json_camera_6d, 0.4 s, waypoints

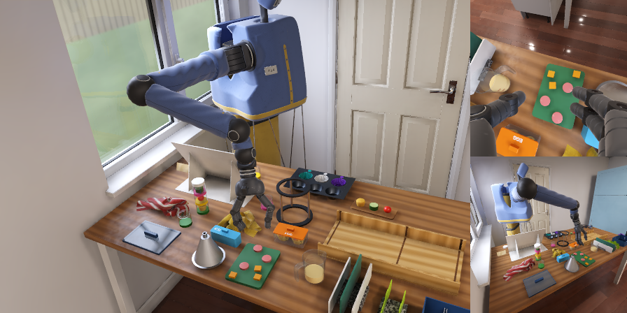R 71 251 1500, 13 99 6, -94 10 32, 77, tips 0 -51 177, 15 49 178, -15 49 178. Base. Camera 1132, -10 -87 -47
{"arm": {"position": [0.071, 0.251, 1.500], "rotation": [-0.315, 0.099, -0.944, -0.941, 0.100, 0.324], "gripper": 0.077, "thumb": [0.000, -0.051, 0.177], "index": [0.015, 0.049, 0.178], "middle": [-0.015, 0.049, 0.178]}, "base": [0.000, 0.000, 0.000]}

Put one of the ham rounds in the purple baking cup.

{"arm": {"position": [0.052, 0.264, 1.497], "rotation": [-0.352, 0.094, -0.931, -0.929, 0.085, 0.360], "gripper": 0.078, "thumb": [0.000, -0.051, 0.177], "index": [0.015, 0.050, 0.178], "middle": [-0.015, 0.049, 0.177]}, "base": [0.000, 0.000, 0.000]}
